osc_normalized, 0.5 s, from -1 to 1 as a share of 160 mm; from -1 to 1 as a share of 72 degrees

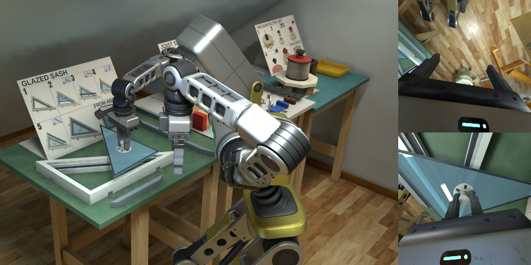R 386 -231 93, 0 -3 -100, 62 -78 2, 23. L 229 253 319, 0 0 -100, 0 100 0, 110. Base. Camera 290 1282 906, -10 -89 -45, -100 8 6

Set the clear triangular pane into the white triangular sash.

[0.330, 0.350, 0.004, -0.004, -0.017, -0.573, 1.00, 0.000, 0.000, 0.000, 0.000, 0.000, 0.000, -1.00, 0.000, 0.000, 0.000]
